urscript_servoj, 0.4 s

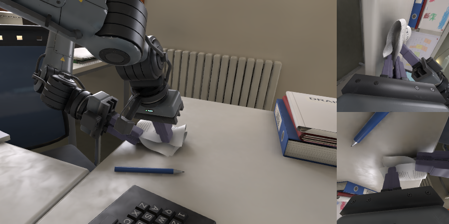R joints 32 17 -50 59 -46 -24 11, 522 -49 36, 19 46 -87, -97 24 -9, 0. L joints 26 -6 -120 39 59 -44 -19, 451 -58 28, 93 -12 -34, 33 -5 94, 10. Torso joints 529. Base. Camera 599 -557 291, -14 92 -36, 98 18 7
servoj([0.5518, 0.2956, -0.8708, 1.0353, -0.8093, -0.4146, 0.1836]) # right
rq_move(255) # right
servoj([0.4594, -0.1042, -2.0895, 0.6825, 1.0306, -0.7609, -0.3367]) # left
rq_move(229) # left
set_torso([0.529])
set_base([0.000, 0.000, 0.0000])

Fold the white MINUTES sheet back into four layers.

servoj([0.4629, -0.0968, -2.0907, 0.7023, 1.0417, -0.7676, -0.3505]) # left
rq_move(175) # left
set_base([0.000, 0.000, -0.0005])
